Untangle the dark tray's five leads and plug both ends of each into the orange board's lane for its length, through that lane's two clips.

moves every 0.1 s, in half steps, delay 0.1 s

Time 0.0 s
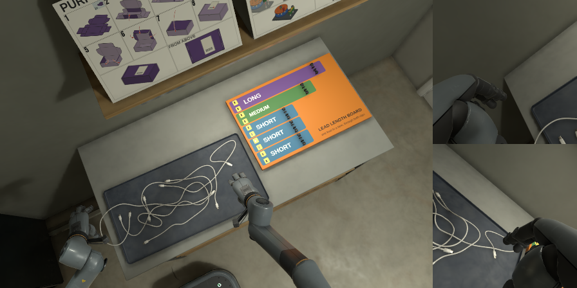C572 R507822310500600501454499589096t517487622i529606624m506607625r482607621e557724224 L372808279500600500547500411096t517513622i529394623m506393625r482393621e349802183

hold
B500500495
B500500483
R502500500 B500500465
R504500499 L504498501 B500500449
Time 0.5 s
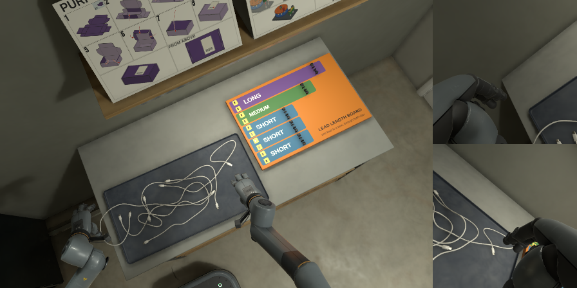C572 R511822308500600501457500590096t517487622i529606623m506607625r482607621e558724223 L375808282500600500544500410096t517513622i529394623m506393625r482393621e349802185

R506500499 L508498502 B500500437
B500500432
R502500499 L502500500 B500500432
B500500436
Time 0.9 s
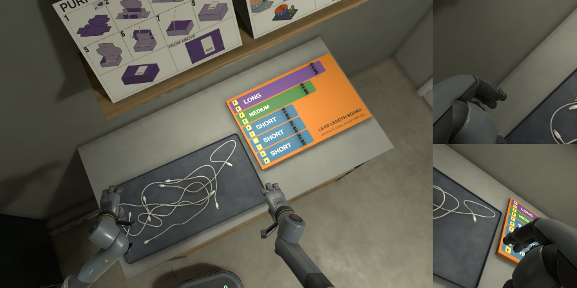C572 R535822300500600501472500596096t517487622i529606623m506607625r482607621e567723206 L397808296500600500529500404096t517513622i529394623m506393625r482393621e356802206

B500500444
B500500457
R498500501 L498500500 B500500473
L496500499 B500500490
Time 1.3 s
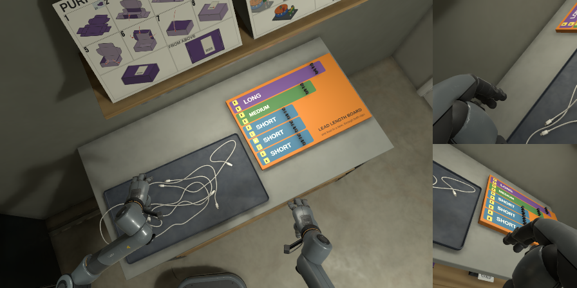C572 R559822285500600501490499600096t517487622i529606623m506607625r482607621e573723188 L423808307500600500511500401096t517513622i529394623m506393625r482393621e365802225

R495498503 L492500498
hold
R498500500
L502500500
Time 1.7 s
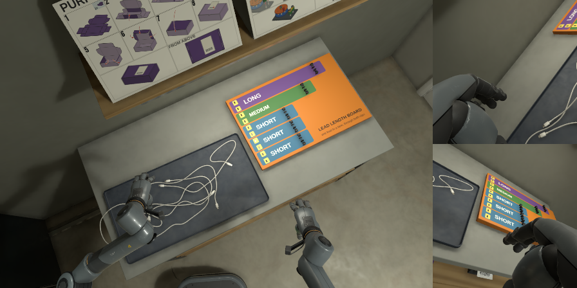C572 R559822285500600501491499600096t517487622i529606623m506607625r482607621e573723187 L423808307500600500510500400096t517513622i529394623m506393625r482393621e366802227

hold
hold
hold
hold
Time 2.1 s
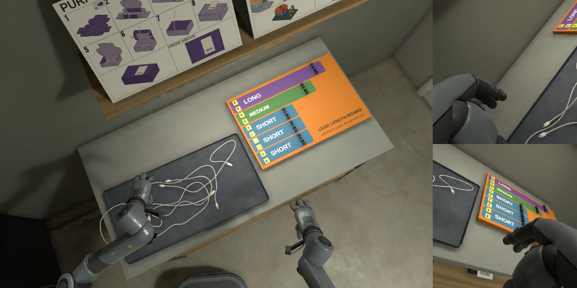C572 R560822285500600501491499600096t517487622i529606623m506607625r482607621e574724187 L423808307500600500510500401096t517513622i529394623m506393625r482393621e366802227

B500500498
B500500493
B501500484
B502500474
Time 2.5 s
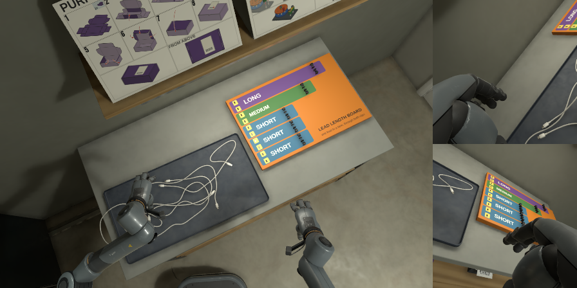C572 R561822284500600501492499600096t517487622i529606623m506607625r482607621e574724186 L424808307500600500509500400096t517513622i529394623m506393625r482393621e366802227

R502500499 L502500500 B502500465
L504500501 B503500458
R502500499 B503500452
B503500446
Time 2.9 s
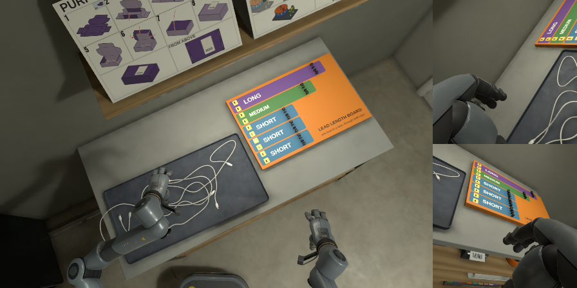C572 R574822274500600500503499600096t517487622i529606623m506607625r482607621e575723177 L441808313500600500498500400096t517513622i529394623m506393625r482393621e373802238

B504500440
R500500498 B505500435
L502500500 B505500430
B504500425
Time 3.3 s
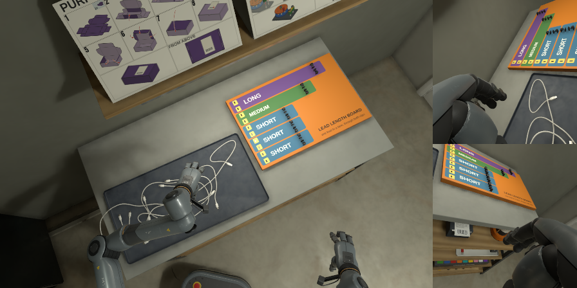C572 R593822254501600500522500598096t517487622i529606623m506607625r482607621e576723160 L469808317500600500479500402096t517513622i529394623m506393625r482393621e388802256

R500500498 B505500421
L501498496 B505500419
B505500418
L500500500 B505499416
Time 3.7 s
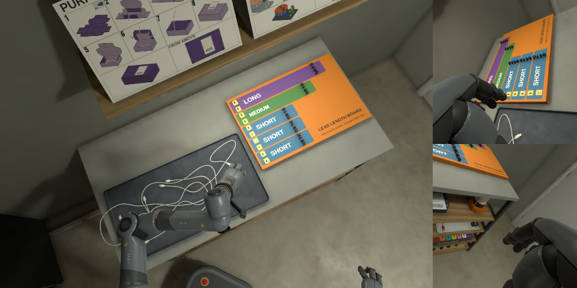C572 R611822224500600500544500590096t517487622i529606623m506607625r482607621e573723137 L507808315500600500457500410096t517513622i529394623m506393625r482393621e413802274

B506499416
B505499418
B505499421
B505499424
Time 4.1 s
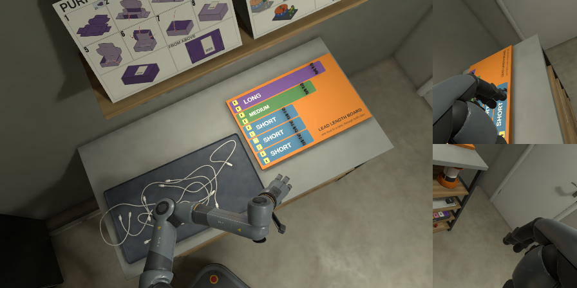C572 R623822189500600500565500576096t517487622i529606623m506607625r482607621e563723114 L544809303500600500436500424096t517513622i529394623m506393625r482393621e443802287

B505500428
B504500432
B504500437
B504500443
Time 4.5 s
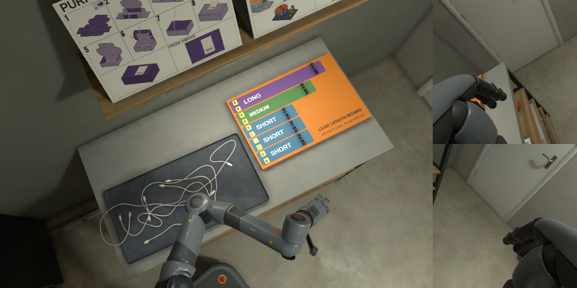C572 R625822158501600500580500560096t517487622i529606623m506607625r482607621e550723096 L572808285500600500421500439096t517513622i529394623m506393625r482393621e471802292

B503500450
R500498502 L498500501 B503500457
R500498502 B502500464
B502500472
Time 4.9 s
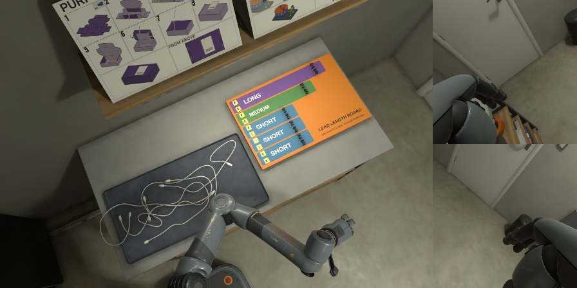C572 R623822136501600500588499548096t517487622i529606623m506607625r482607621e539723086 L589808270500600500412500452096t517513622i529394623m506393625r482393621e491802292

R500500502 L500500502 B501500480
L500500502 B501500489
R499500504 L497500503 B501500496
B505500500
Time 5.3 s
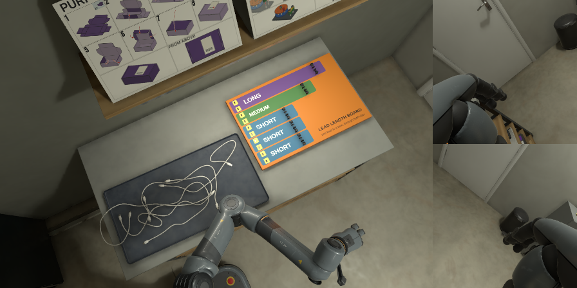C572 R621822128501600500590499543096t517487622i529606623m506607625r482607621e534723082 L595808264500600500410500456096t517513622i529394623m506393625r482393621e500802291

L500500502 B513500501
R504500501 B522500501
B530500500
B537500500
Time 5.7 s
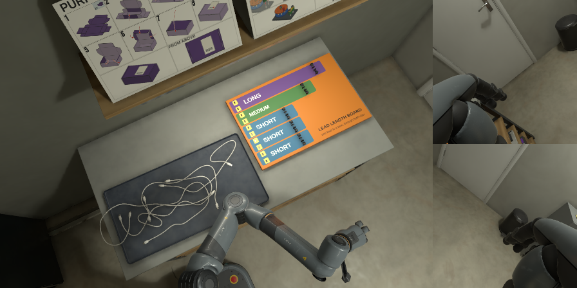C572 R627822132501600500590499543096t517487622i529606623m506607625r482607621e539724084 L600808268500600500410500456096t517513622i529394623m506393625r482393621e504802293

B543500500
B549500500
B555500500
B560500500
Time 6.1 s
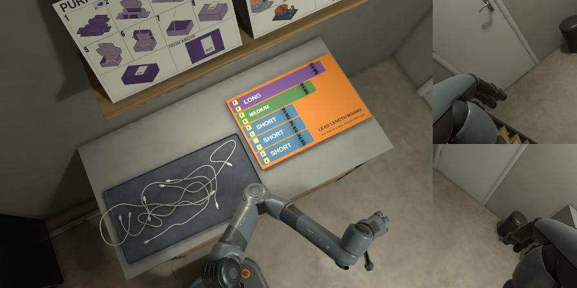C572 R645822140501600500590499543096t517487622i529606623m506607625r482607621e555724092 L618808276500600500410500456096t517513622i529394623m506393625r482393621e521802301

B564500499
B567500499
B569500500
B570500500
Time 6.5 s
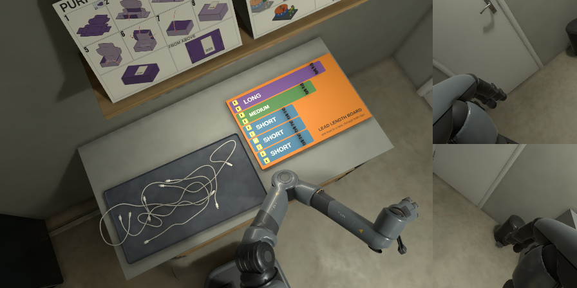C572 R668822151501600500590499543096t517487622i529606623m506607625r482607621e580724104 L641808287500600500410500456096t517513622i529394623m506393625r482393621e546802313

B570500500
B569500500
B567500500
B565500500
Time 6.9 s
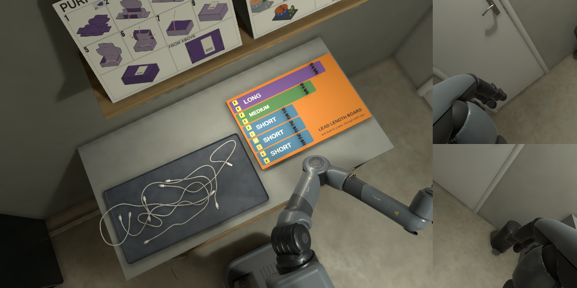C572 R699822166501600500590500543096t517487622i529606623m506607625r482607621e608724117 L672809302500600500410500456096t517513622i529394623m506393625r482393621e574802326

B560500500
B555500500
B551500499
B545500499
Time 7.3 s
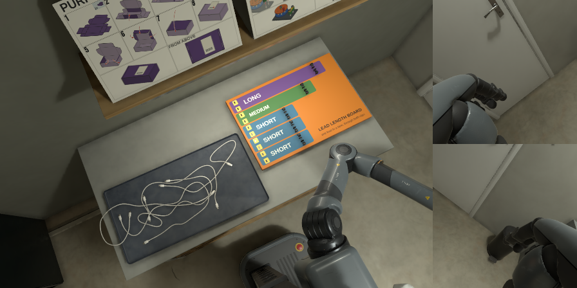C572 R723822177500600500590500543096t517487622i529606623m506607625r482607621e633724129 L696809313500600500410500456096t517513622i529394623m506393625r482393621e598802338

B538500500
B530500500
B523500500
B515500500
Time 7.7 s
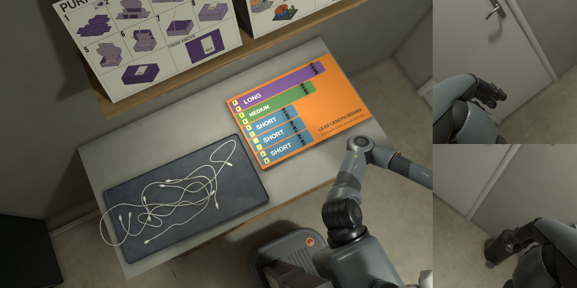C572 R737822184500600500590500543096t517487622i529606623m506607625r482607621e648724136 L710809320500600500410500456096t517513622i529394623m506393625r482393621e614802345

hold
B501500502
B500500507
B500500513
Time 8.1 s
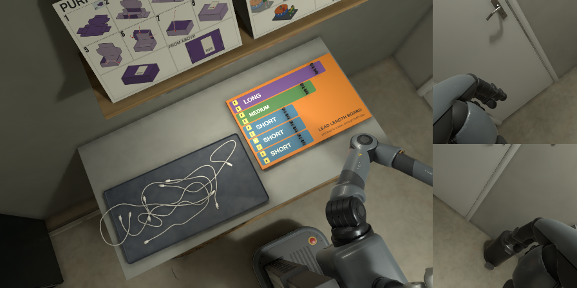C572 R739822185501600500590500543096t517487622i529606623m506607625r482607621e652724138 L712808321500600500410500456096t517513622i529394623m506393625r482393621e618802347

B501500519
B501500524
L499500504 B501500529
B501500534
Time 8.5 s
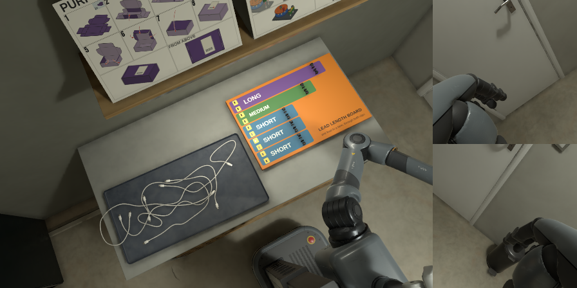C572 R742822194501600500588500548096t517487622i529606623m506607625r482607621e656724141 L707809328500600500413500451096t517513622i529394623m506393625r482393621e612802348

R498498501 B502500539
B502500543
B502500548
L500502502 B502500552
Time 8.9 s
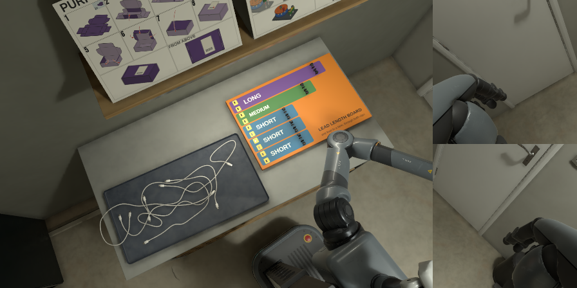C572 R745822210501600500582499557096t517487622i529606623m506607625r482607621e667724149 L696808340500600500419500442096t517513622i529394623m506393625r482393621e598802350

B502500557
B503500560
B503500565
R500500502 B503500568
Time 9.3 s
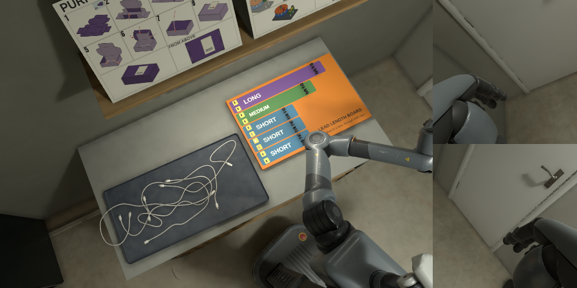C572 R746822241501600500569499572096t517487622i529606623m506607625r482607621e680724164 L673808358500600500431500427096t517513622i529394623m506393625r482393621e578802349

B503500572
B503500574
B503500577
B503500580
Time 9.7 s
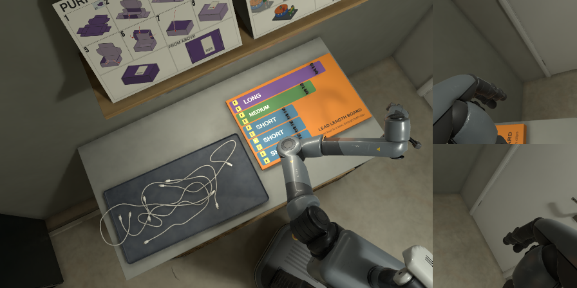C572 R740822275500600500552500585096t517487622i529606623m506607625r482607621e692724184 L643809374500600500449500414096t517513622i529394623m506393625r482393621e553802344

R500500500 L498500500 B503500582
B504500583
B504500584
B504500586
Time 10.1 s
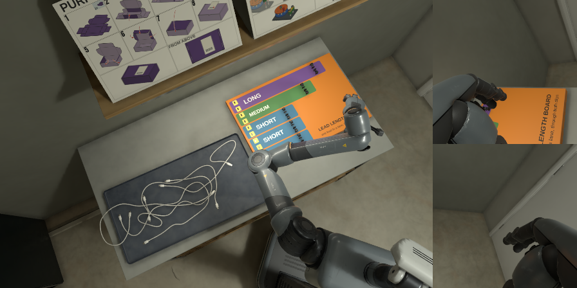C572 R725822311500600500529500596096t517487622i529606623m506607625r482607621e701724211 L607809382500600500471500404096t517513622i529394623m506393625r482393621e527802332

B503500587
R498498500 L498498500 B503500587
B504500587
B504500586
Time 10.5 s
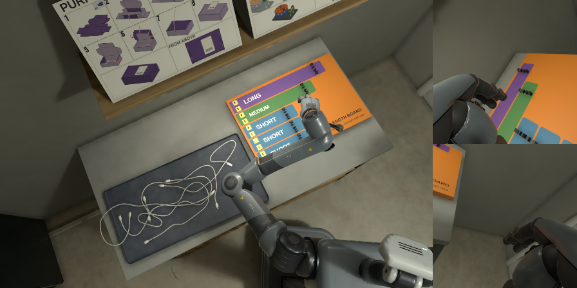C572 R700822343500600500504500600096t517487622i529606623m506607625r482607621e703724240 L567808382500600500497500400096t517513622i529394623m506393625r482393621e503802312

B504500585
B504500584
B504500583
B503500581
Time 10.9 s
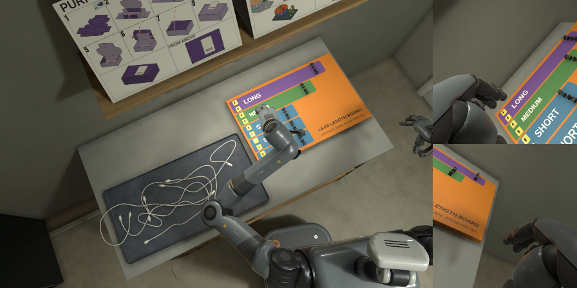C572 R668822368500600500478500598096t517487622i529606623m506607625r482607621e697724269 L530808371500600500523500403096t517513622i529394623m506393625r482393621e486802288

B503500579
B503500576
B503500573
B503500569
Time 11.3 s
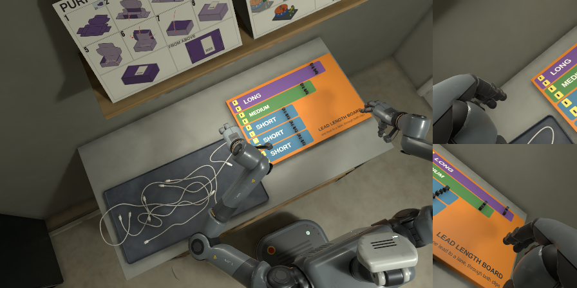C572 R634822382500600501456500590096t517487622i529606623m506607625r482607621e685724294 L499808353500600500545500411096t517513622i529394623m506393625r482393621e476802261

L502500500 B503500566
B503500562
R502500500 B503500558
B503500554
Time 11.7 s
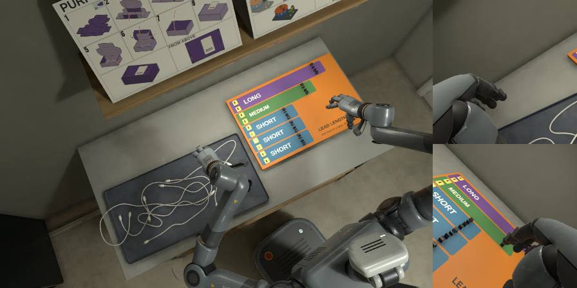C572 R604822388500600501439500579096t517487622i529606623m506607625r482607621e671724312 L477809333500600500562500421096t517513622i529394623m506393625r482393621e472802238

R502500499 B502500550
B502500545
B502500540
B502500535
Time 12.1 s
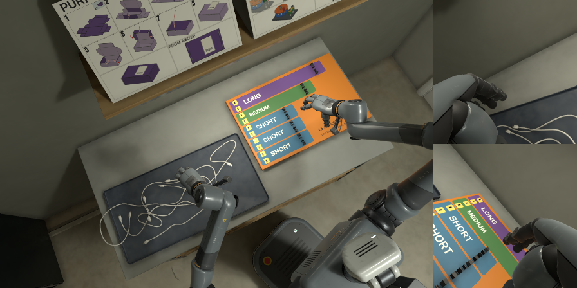C572 R581822389500600501428500569096t517487622i529606623m506607625r482607621e658724323 L463808315500600500573500431096t517513622i529394623m506393625r482393621e473802219

R501500502 L501500502 B501500530
B501500524
B501500519
B501500514
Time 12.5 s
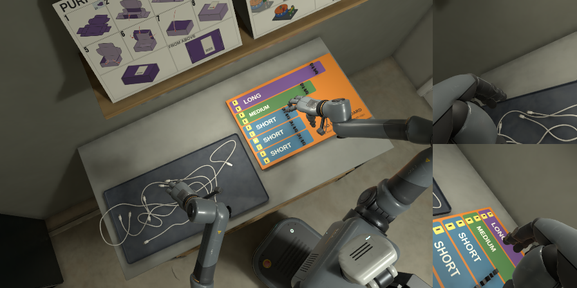C572 R568822388500600501422500563096t517487622i529606623m506607625r482607621e649724329 L457809305500600500578500438096t517513622i529394623m506393625r482393621e475802209

R502500500 L502498500 B500500509
hold
hold
L502500500
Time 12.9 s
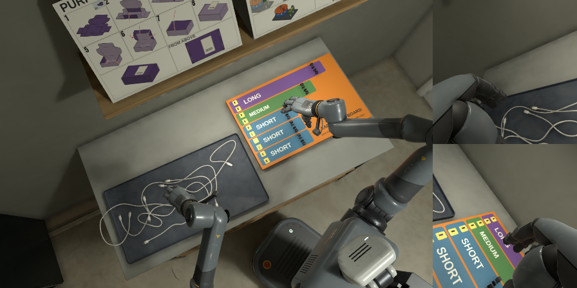C572 R564822387500600501421500561096t517487622i529606623m506607625r482607621e646724331 L455808301500600500580500440096t517513622i529394623m506393625r482393621e476802205

hold
hold
hold
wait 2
B503500500
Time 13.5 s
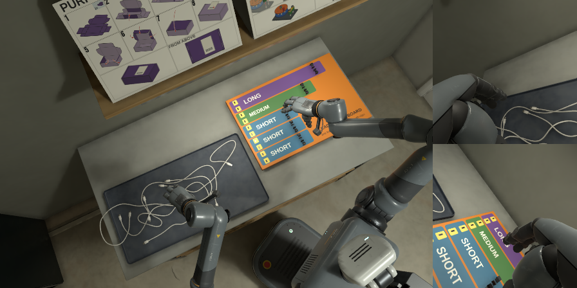C572 R564822387500600501421499561096t517487622i529606623m506607625r482607621e646724331 L456808302500600500580500440096t517513622i529394623m506393625r482393621e475802205

B506500500
B508500501
B508500501
B508500501
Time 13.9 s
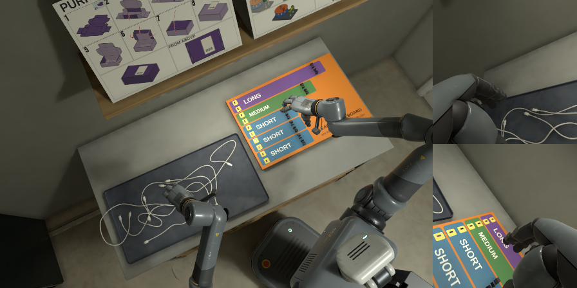C572 R563822388500600501421499561096t517487622i529606623m506607625r482607621e644724332 L454808303500600500580500440096t517513622i529394623m506393625r482393621e474802207

B506500500
B504500500
hold
hold
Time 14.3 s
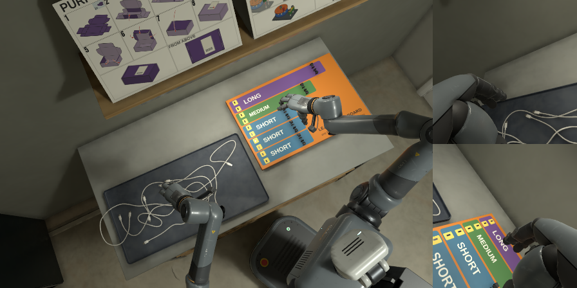C572 R560822390500600501421500561096t517487622i529606623m506607625r482607621e642724334 L452809305500600500580500440096t517513622i529394623m506393625r482393621e472802208

hold
hold
hold
hold
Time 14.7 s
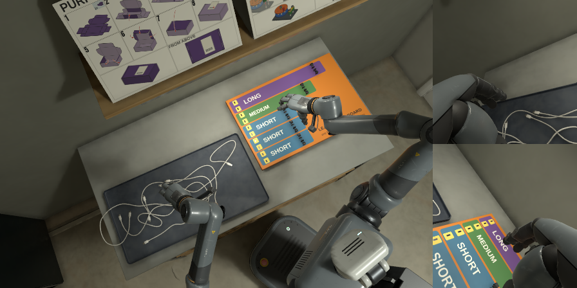C572 R561822390500600501421499561096t517487622i529606623m506607625r482607621e642724334 L452808305500600500580500440096t517513622i529394623m506393625r482393621e472802208

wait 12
Rm500499500
Rm500485500r501492501
Rm500453486r503463497
Ri500499500m500444466r505438472
Rm500456454r504445451
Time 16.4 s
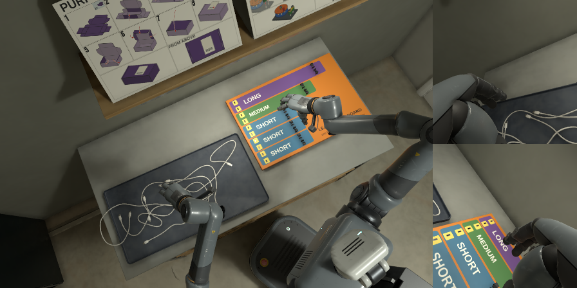C572 R561822390500600501421499561093t517487622i529606623m506588624r483595622e642724334 L452808305500600500580500440096t517513622i529394623m506393625r482393621e472802208

Rm500480464r502471454
Rr500493474
Rm500499494
Rm500500498r500500494
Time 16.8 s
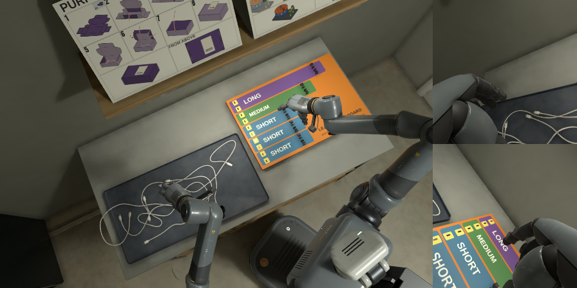C572 R561822390500600501421499561071t517487622i529605624m506544579r487540575e642724334 L452808305500600500580500440096t517513622i529394623m506393625r482393621e472802208

Lm500501500
Lm500515500r501508501
Lm500547486r503537497
Li500501500m500556466r505562472
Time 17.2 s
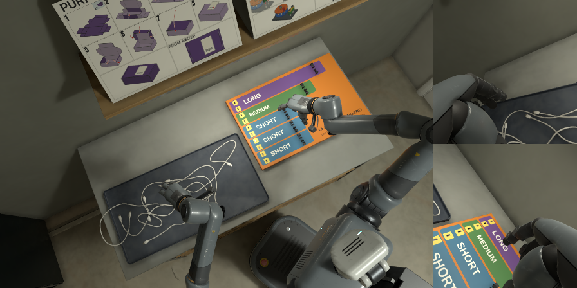C572 R561822390500600501421499561071t517487622i529605624m506544575r487540567e642724334 L452808305500600500580500440096t517513622i529394623m506396625r482394621e472802208

Lm500544454r504556453
Lm500520464r502530451
Lr500507471
Lm500501494r500500489
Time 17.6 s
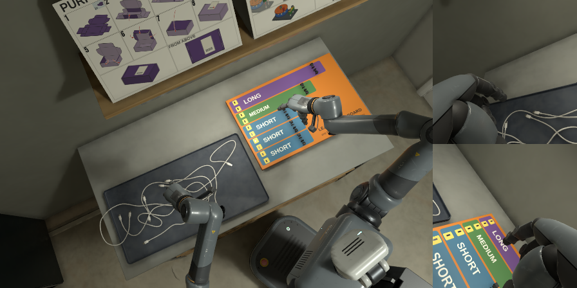C572 R561822390500600501421499561071t517487622i529605624m506544575r487540567e642724334 L452808305500600500580500440071t517513622i529395624m506455581r487460579e472802208

Lm500500498r500499496
Rt500505502i499490502 Lt500495502i499510502
Rt500511502i498484500 Lt500489502i499516500r500500499
Ri499485498 Li499515498
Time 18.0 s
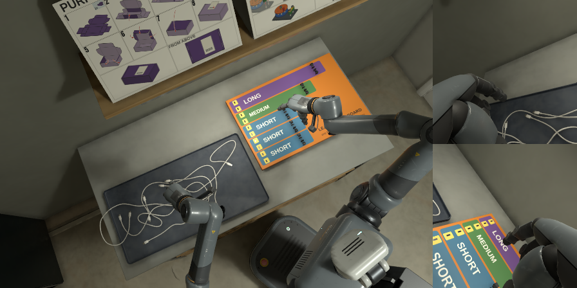C572 R561822390500600501421499561071t517487622i529605624m506544575r487540567e642724334 L452808305500600500580500440071t517513622i529395624m506456575r487460567e472802208

Rt500511500i499488492 Lt500489500i499512492
Rt500510496i499489486 Lt500490496i499511486
Rt500510491i499489487 Lt500490491i499511487
Rt500512485i499490492 Lt500488485i499510492
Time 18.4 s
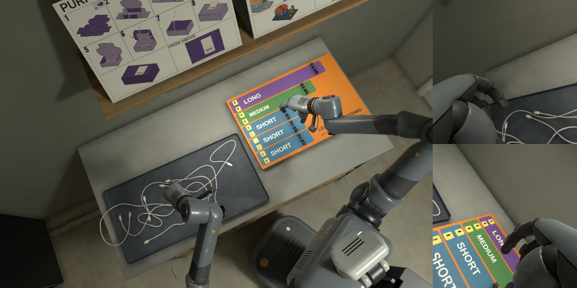C572 R561822390500600501421499561044t517502623i527582617m506544575r487540567e642724334 L452808305500600500580500440044t517498623i527418617m506456575r487460567e472802208

Rt500511487i499490497 Lt500489487i499510497
Rt500511492i499489500 Lt500489492i499511500
Rt500510497i499495500 Lt500490497i500505500
Rt500511499i500495500 Lt500489499i500505500
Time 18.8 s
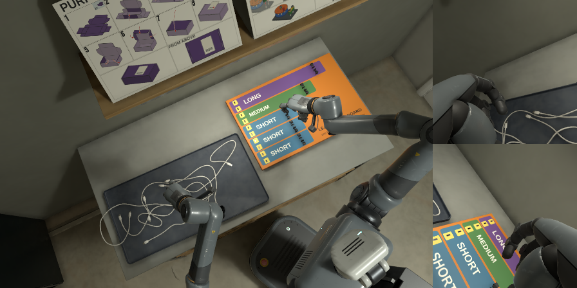C572 R561822390500600501421499561024t517517608i526569609m506544575r487540567e642724334 L452808305500600500580500440023t517483608i526431609m506456575r487460567e472802208

Rt500502499i500497498m500500499 Lt500498499i500503498m500500499r500500499
Rt501508497i499489495m500500497r500500498 Lt501492497i499511495m500500497r500500497
Rt500499500i500499500m500500499r500500501 Lt500501500i500501500m500500499r500499500
Rt500502501i500502502m500500501r500500501 Lt500498501i500498502m500500501r500500501
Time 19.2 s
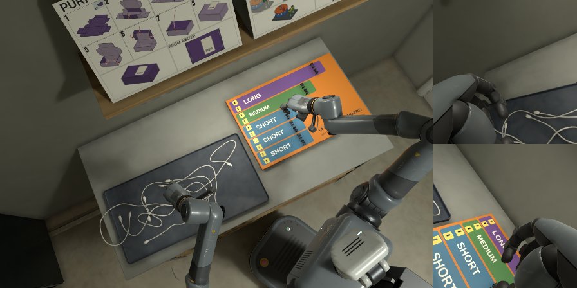C572 R561822390500600501421499561012t517525607i525563607m506544574r487540566e642724334 L452808305500600500580500440012t517475607i525437607m506456574r487460566e472802208

Rt500499501i500502502r500500501 Lt500501501i500498502
Rt501510497i499491496m500500498r500500498 Lt501490497i499509496m500500498r500500498
Rt500501500i500501500m500500501r500500499 Lt500499500i500499500m500500501r500501500
Rm500500501 Lm500500501r500500501
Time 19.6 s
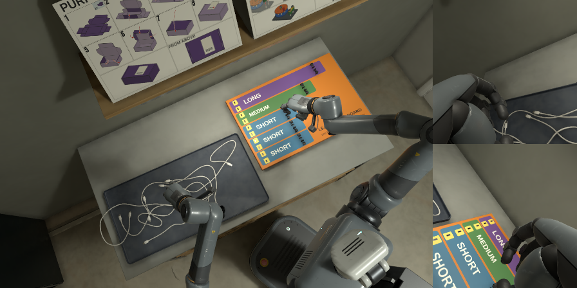C572 R561822390500600501421499561008t518528607i525561608m506544575r487540567e642724334 L452808305500600500580500440008t518472607i525439608m506456574r487460566e472802208

Rr500500501 Lr500500501
hold
hold
R495502497
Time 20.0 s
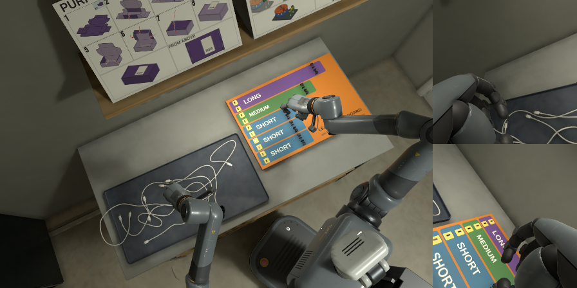C572 R561822390500600501421499561010t517528607i526564609m506544575r487540566e642724334 L452808305500600500580500440010t518472607i526436609m506456575r487460567e472802208

R487506493498498500500
R478512491498494501500
R468516486496492501500
R459516482495492503500e508540537
